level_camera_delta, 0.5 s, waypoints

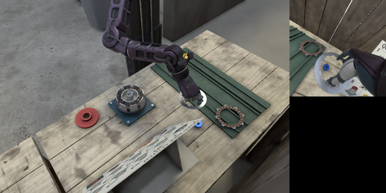R 156 643 499, 12 99 8, 53 1 -85, 42, tips 14 1 106, 18 77 106, 5 34 54, -8 32 50, -18 32 46. Base. Camera 792, -4 78 62, 100 5 0

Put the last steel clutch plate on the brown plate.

R376487510501469500522t499485496i500515496m500500500r500500500l501501500 B500500500
